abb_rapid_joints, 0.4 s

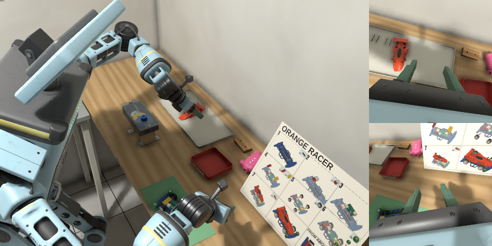R joints 78 40 -60 95 -107 47 -11, 609 -118 101, 44 62 -64, 81 -59 -1, 50. L joints 120 62 -114 120 -137 76 100, 524 365 112, 53 31 -79, 51 -86 0, 67. Torso joints 431. Base. Camera 517 -883 1039, -3 78 -62, 100 2 -2
T_ROB_R: MoveAbsJ [77.8,40.5,-60.5,94.7,-107.2,46.6,-11.2], vmax, fine, tool0;
T_ROB_R: g_MoveTo 49.7;
T_ROB_L: MoveAbsJ [119.8,62.2,-113.8,120.3,-136.5,75.9,100.1], vmax, fine, tool0;
T_ROB_L: g_MoveTo 67.0;
Set_torso [431.0];
Set_base [0.0,0.0,0.0];

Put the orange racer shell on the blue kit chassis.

T_ROB_R: MoveAbsJ [77.5,40.7,-60.3,94.4,-106.8,45.8,-12.9], vmax, fine, tool0;
T_ROB_L: MoveAbsJ [117.4,72.5,-115.6,115.1,-139.2,69.2,96.4], vmax, fine, tool0;
